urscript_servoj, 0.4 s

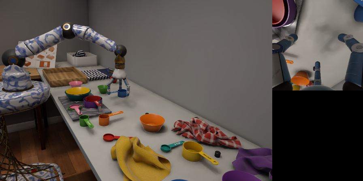R joints 5 57 -37 67 33 68 -38, 592 -242 98, -2 1 -100, 100 -7 -2, 113, tips 0 -65 147, 57 33 146, -56 32 147. Torso joints 578. Base. Camera 74 -1265 503, 50 80 -33, 85 -52 4
servoj([0.0913, 0.9910, -0.6531, 1.1633, 0.5779, 1.1824, -0.6674])
rq_move(51)
set_thumb([0.000, -0.065, 0.147])
set_index([0.057, 0.033, 0.146])
set_middle([-0.056, 0.032, 0.147])
set_torso([0.578])
set_base([0.000, 0.000, 0.0000])

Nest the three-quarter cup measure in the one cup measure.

servoj([0.1700, 1.0809, -0.5901, 0.9373, 0.5465, 1.2643, -0.8133])
